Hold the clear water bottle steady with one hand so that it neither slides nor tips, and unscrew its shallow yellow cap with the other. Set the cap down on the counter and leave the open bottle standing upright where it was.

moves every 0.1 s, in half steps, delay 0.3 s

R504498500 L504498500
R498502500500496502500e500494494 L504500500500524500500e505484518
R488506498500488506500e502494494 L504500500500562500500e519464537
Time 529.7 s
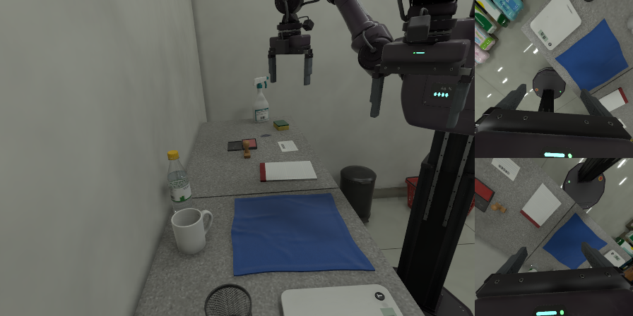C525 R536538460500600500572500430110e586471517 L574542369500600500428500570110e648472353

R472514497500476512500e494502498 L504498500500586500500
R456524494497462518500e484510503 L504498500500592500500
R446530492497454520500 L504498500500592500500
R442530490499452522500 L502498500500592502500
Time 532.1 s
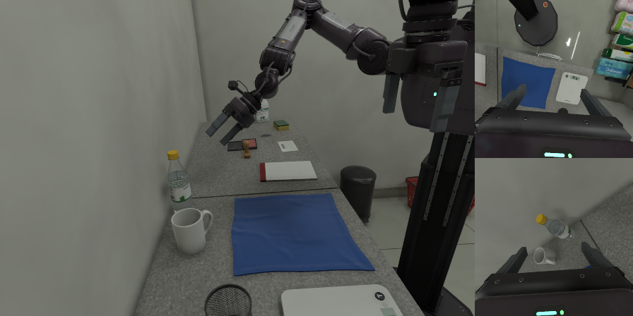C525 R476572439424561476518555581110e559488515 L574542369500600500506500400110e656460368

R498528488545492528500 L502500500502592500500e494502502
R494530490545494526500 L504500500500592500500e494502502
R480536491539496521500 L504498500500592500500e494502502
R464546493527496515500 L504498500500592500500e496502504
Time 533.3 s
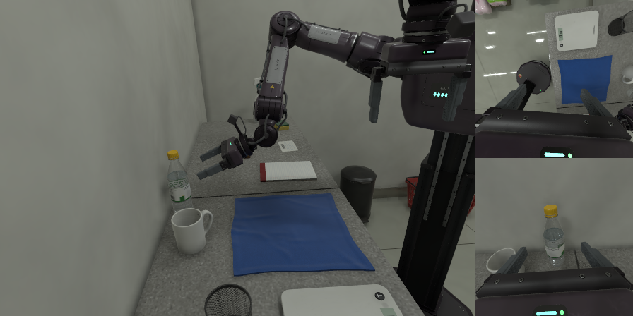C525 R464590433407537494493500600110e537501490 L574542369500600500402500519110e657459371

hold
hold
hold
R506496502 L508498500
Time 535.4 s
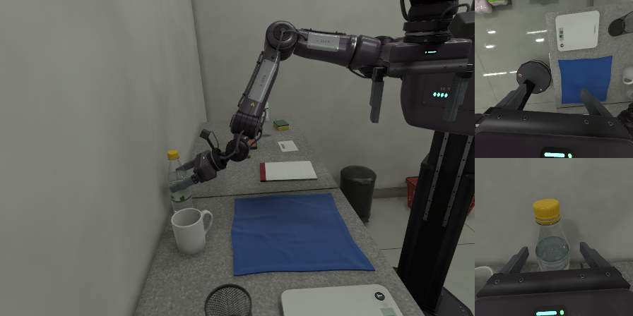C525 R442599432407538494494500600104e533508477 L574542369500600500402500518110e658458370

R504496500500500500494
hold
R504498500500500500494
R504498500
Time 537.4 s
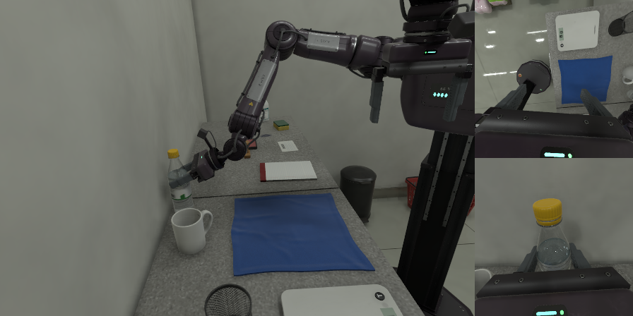C525 R441598432408538494493500600060e533507478 L574542369500600500402500518110e658459370

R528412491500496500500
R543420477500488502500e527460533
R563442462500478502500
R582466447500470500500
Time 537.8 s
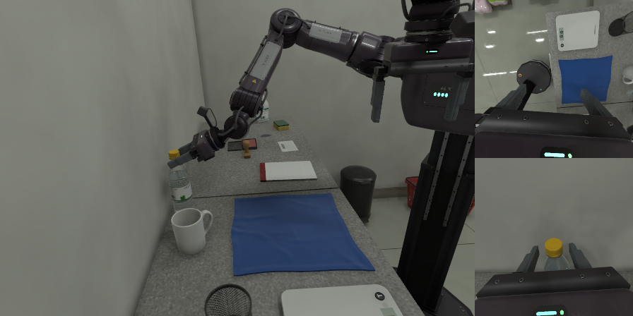C525 R444580432408538493493500600060e537499487 L575542369500600500402500518110e658458370

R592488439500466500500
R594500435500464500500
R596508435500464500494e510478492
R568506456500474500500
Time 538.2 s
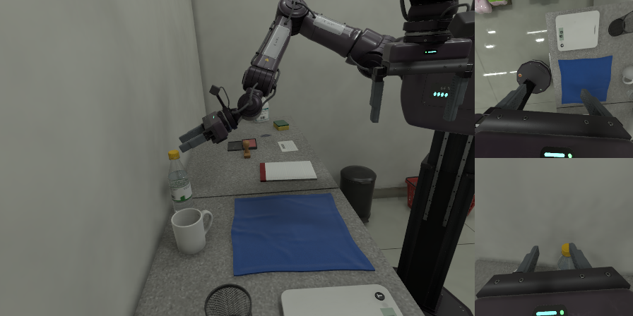C525 R457567424410537479477500597060e544490495 L575542369500600500402500518110e657458370

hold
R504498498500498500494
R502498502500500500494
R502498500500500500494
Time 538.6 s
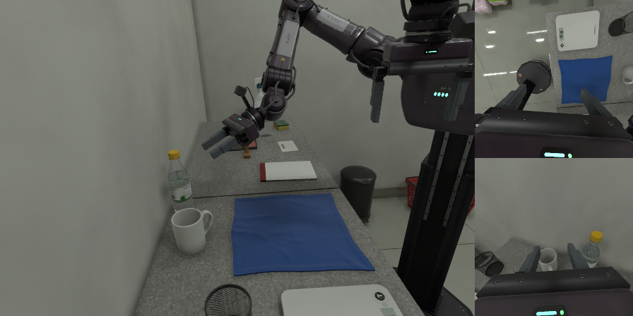C525 R474568412417538459456500590055e547486495 L575542369500600500402500518110e657458370

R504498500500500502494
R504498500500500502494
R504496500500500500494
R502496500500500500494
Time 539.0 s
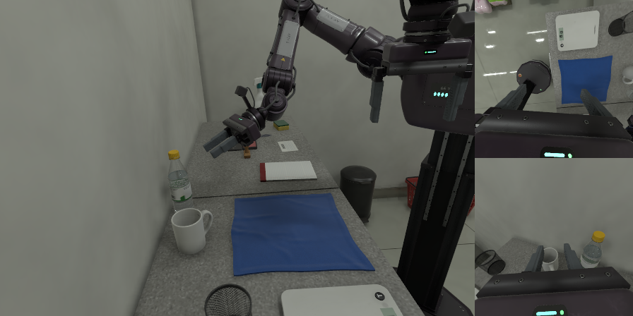C525 R475568411418538457454500589040e547486495 L574542369500600500402500518110e657458370

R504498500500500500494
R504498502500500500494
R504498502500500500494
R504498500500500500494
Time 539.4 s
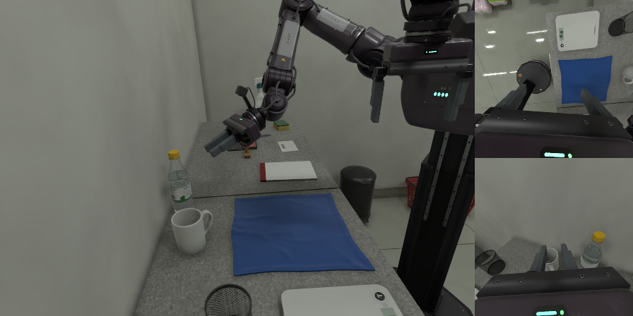C525 R475568411418537457454500589028e547486495 L575542369500600500402500518110e657458370

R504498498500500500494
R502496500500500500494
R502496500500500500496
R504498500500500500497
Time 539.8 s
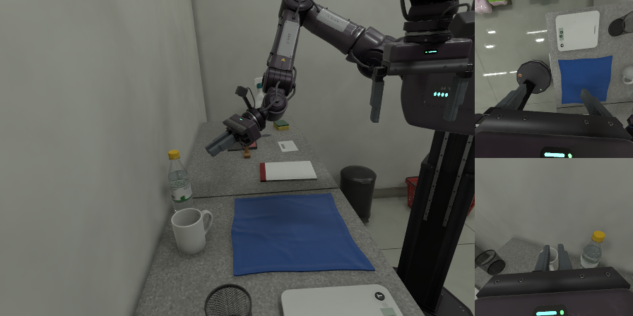C525 R475569411418538457454500589016e547486495 L575542369500600500402500518110e657458370

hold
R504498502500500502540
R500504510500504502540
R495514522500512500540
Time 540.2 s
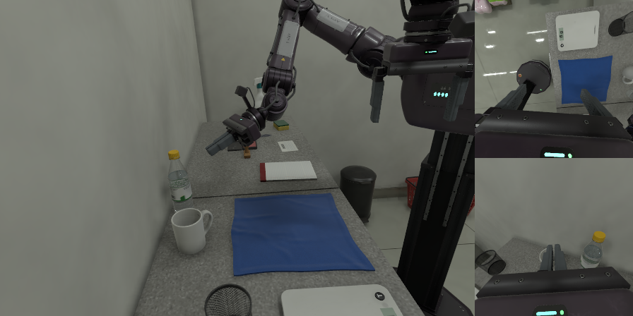C525 R475568411418538457454500589003e547486495 L575542369500600500402500518110e657458370

R491528538500522500540
R484540553500530500540
R482548563500534500540
R480550565500536500540
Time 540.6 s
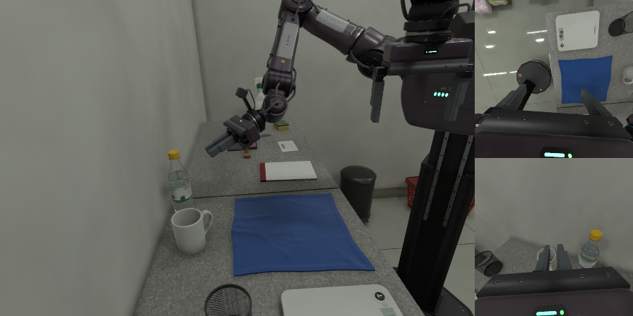C525 R474570413416537461458500591022e546487495 L575542369500600500402500518110e657458370

R474552559500532500540
R466552551500524502530
R471540531500514502500
R480526513
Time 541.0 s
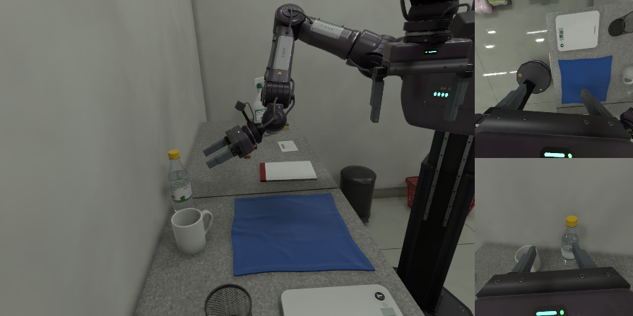C525 R470581426409538483481500598080e541498497 L575542369500600500402500518110e657458370

R490510506
hold
R504496500
hold
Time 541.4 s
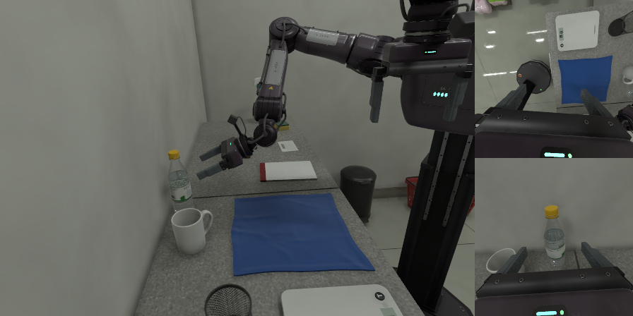C525 R463591433407537494493500600110e538505494 L574542369500600500402500518110e658458370

R502498500
R492502500
R478506499
R458516497
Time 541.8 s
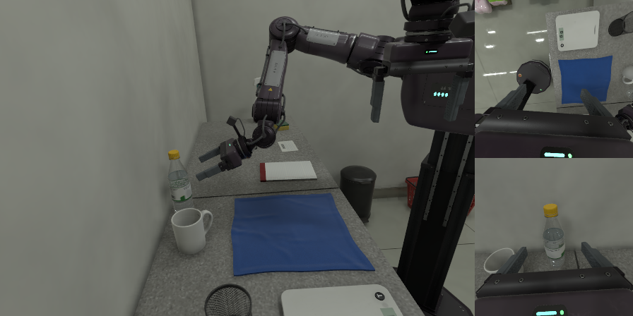C525 R462591433407537494493500600110e537505494 L575542369500600500402500518110e658458370

R440524496500500498493
R434528496
R438524496
R454516496
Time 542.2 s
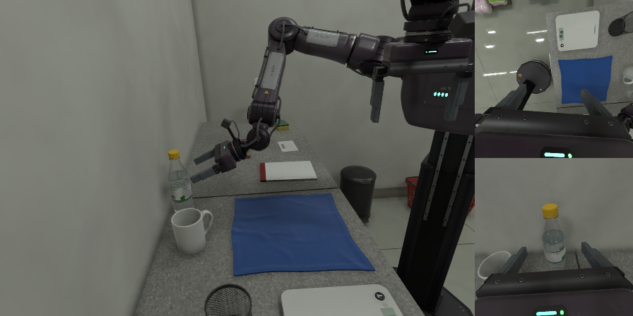C525 R457593433407537494493500600110e536506490 L575542369500600500402500518110e657458370

R472510499500500500493e491512462
R488502500498500500493e495504472
R498498500500500500493
R502496500500500500493
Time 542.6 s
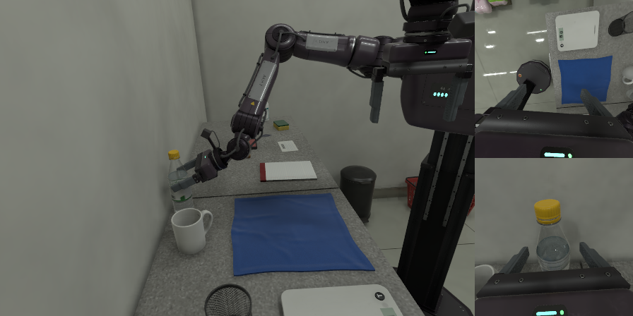C525 R443599432408538494493500600103e533510481 L574542369500600500402500518110e658458370

R504496500500500500493
R504496502500500500493
R502498502500500500493
R502498500500500500493
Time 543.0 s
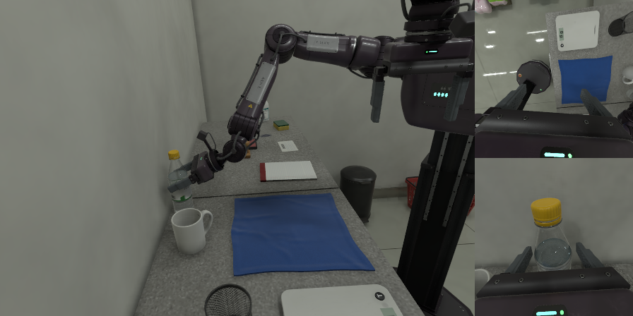C525 R441600432408538494494500600089e532510478 L575542369500600500402500518110e658458370

R504496498500500502493
R504496500500500502493
R504496502500500500493
R504496502500500500493
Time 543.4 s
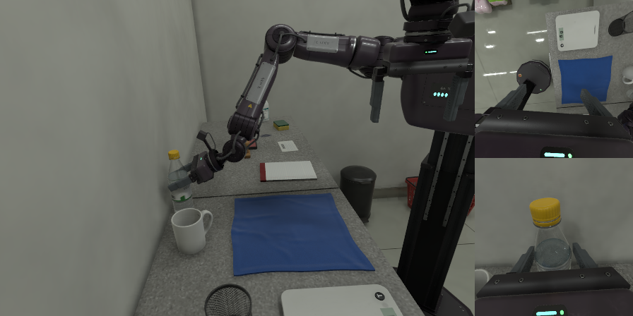C525 R440600432408538494494500600075e532510478 L575542369500600500402500518110e658458370

R504498500500500500493
R502498500500500500493
hold
hold
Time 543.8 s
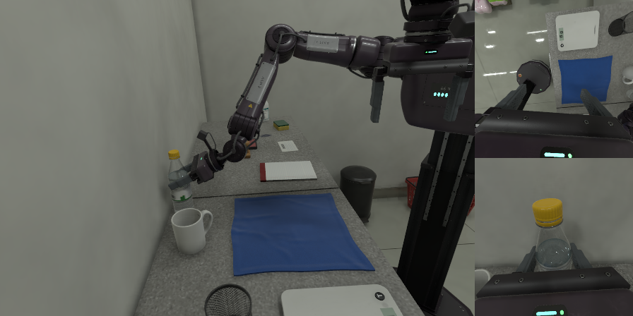C525 R441600432408538494494500600061e532510478 L575542369500600500402500518110e658458370

hold
R504498502500500500493
R504498502500500500504
hold
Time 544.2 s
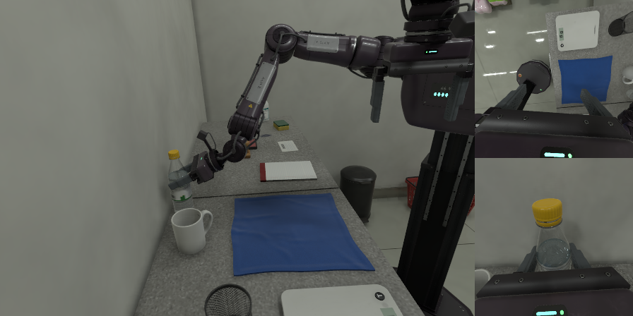C525 R441600432408538494494500600059e532510478 L575542369500600500402500518110e658458370

hold
hold
hold
R508488502
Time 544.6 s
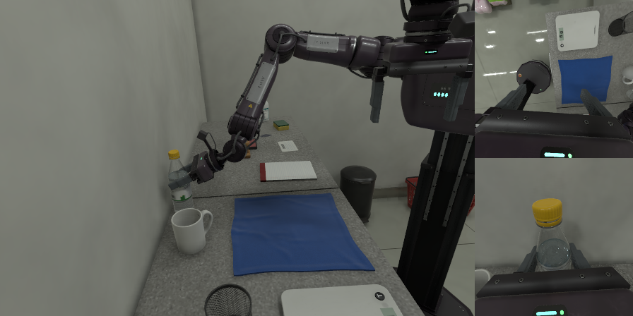C525 R441600432408538494494500600059e532510478 L575542369500600500402500518110e657458370

R514474500
R526452497500498502500
R544440494500494502500
R573450481500484502500
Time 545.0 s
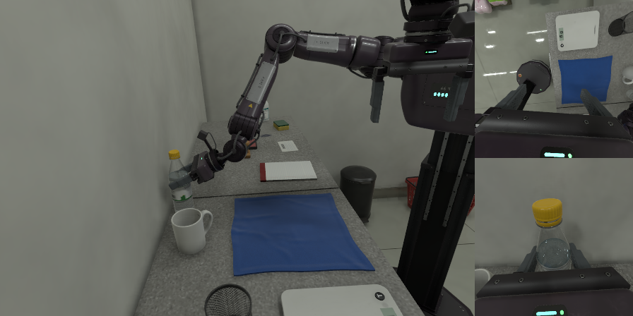C525 R441600433408538494494500600059e532510479 L574542369500600500402500518110e658458370

R595472465498472502500
R606488458500466502500
R606494456500466502500
R604496452500466500500
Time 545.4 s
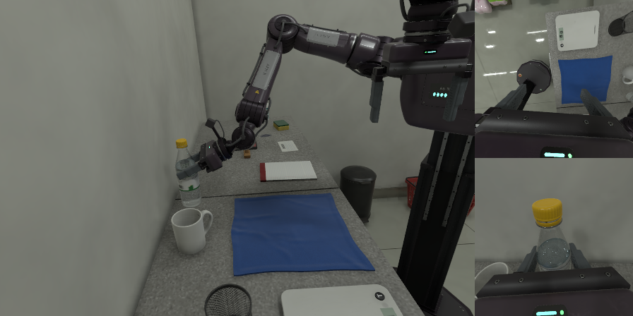C525 R451591430408538488487500599059e536502487 L574542369500600500402500518110e658458370

R604496450500464500500e505476472
R604496444500464500500e500496488
R602496440500464502500e494510494
R600496435500464502500e490522502
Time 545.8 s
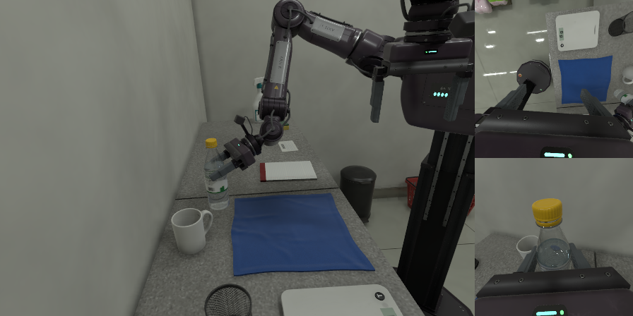C525 R473590420414538465462500593059e540492484 L574542369500600500402500518110e658458370

R596494433498462500500e490520490
R596496431498462500500e488520488
R599496427500462500500e488526492
R599496429500464500500e489520480
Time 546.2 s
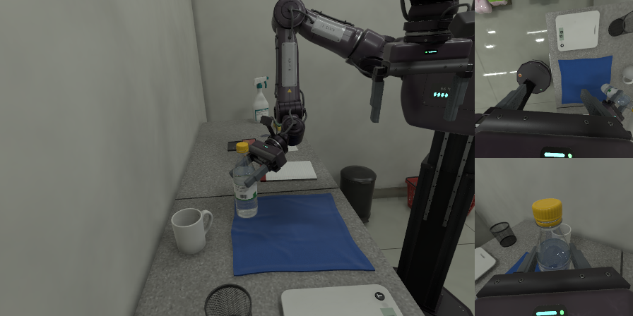C525 R495590407427538444439499579059e539493483 L575542369500600500402500518110e658459370

R600496431498462500500e489518472 L504498500500500500460
R602496432498462500500e489518472 L504498500500500500460
R600496433500464500500e491524480 L504500500500500500460
R598496433500464500500e491518472 L498508498500504500500
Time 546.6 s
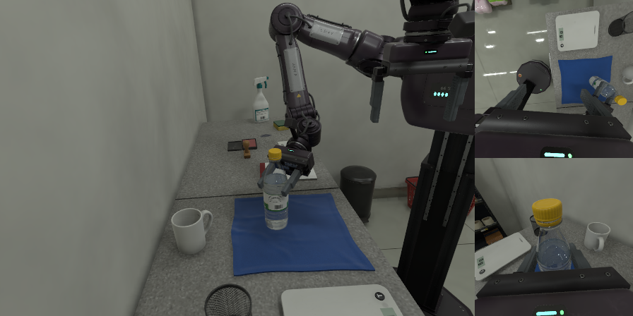C525 R516590392445538426420500560059e537497480 L574542369500600500402500518110e657458370

R600496433500462500500e493508458 L490518492500508502460
R600498433500462500500e493516458 L479532483500514502471
R598500435500464500500e496518454 L469546477500518500500
R588500445500468500500e498514456 L467552479500518500500
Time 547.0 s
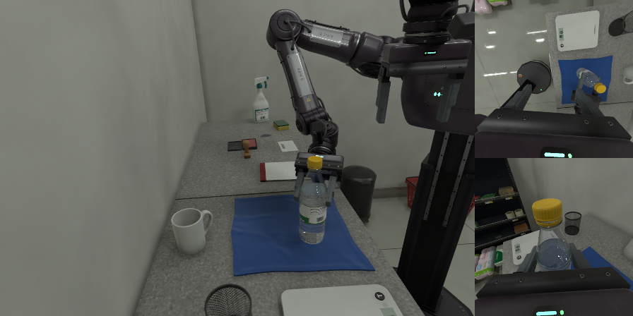C525 R537589377467538413407500535059e534501475 L574542369501600500402501519081e657459370

R576500455500472500500e497518468 L475550485500516502500
R555498468500480500500 L488546492500510502500
R535496483500488500500 L498540498
R520496493 L502532500
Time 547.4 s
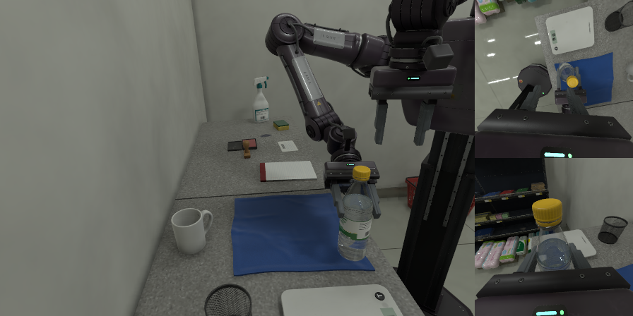C525 R557590363491538408400500510059e533504465 L567552364501600500405500531052e649463369

L504522500
L504512500
hold
hold
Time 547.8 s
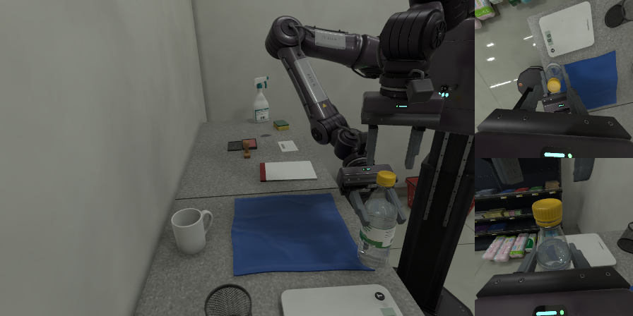C525 R565590358501538408400500499059e533506461 L565561363500600500406500535052e644467367

hold
R504496500
hold
hold
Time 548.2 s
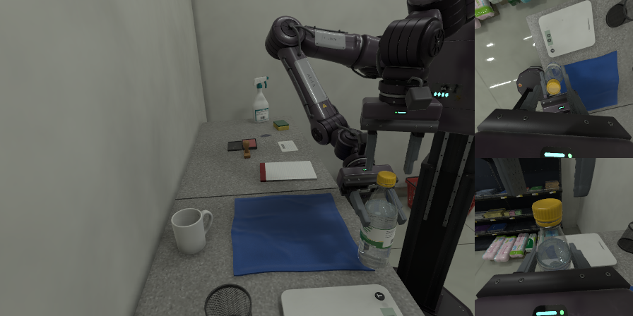C525 R565590358501538408400500499059e533506461 L565563363500600500406500535052e644467367

R502498498
Re502498492
hold
hold
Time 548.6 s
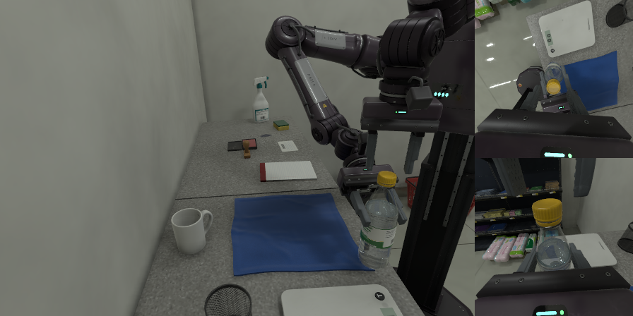C525 R565590358501538408400500499059e533506461 L565563363500600500406500535052e644467367

hold
L504500500
L504506500498502500500
L504510498
